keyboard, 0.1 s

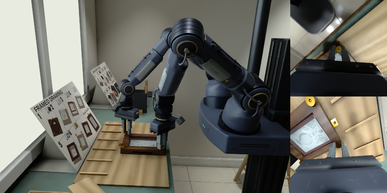R -81 495 1017, 0 100 0, -89 0 45, 18. L 83 495 881, 0 100 0, -73 0 -68, 18. Base. Camera 549, 1 30 96, 100 -2 0

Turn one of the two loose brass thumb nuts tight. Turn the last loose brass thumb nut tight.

R> z15 L> w1 z10
